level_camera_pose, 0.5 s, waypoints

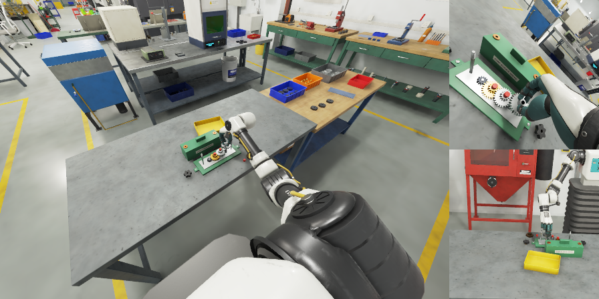R 7 615 614, 0 100 0, -73 0 68, 9, tips 14 34 125, 24 58 125, 6 58 125, -10 43 56, -22 42 51. Base. Head -36 47. Camera 709, 0 74 68, 100 0 0
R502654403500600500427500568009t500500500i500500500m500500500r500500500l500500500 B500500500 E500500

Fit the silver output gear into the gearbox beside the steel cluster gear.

R501654403500600499427501568000t501511497i499496499m500495498l501500500
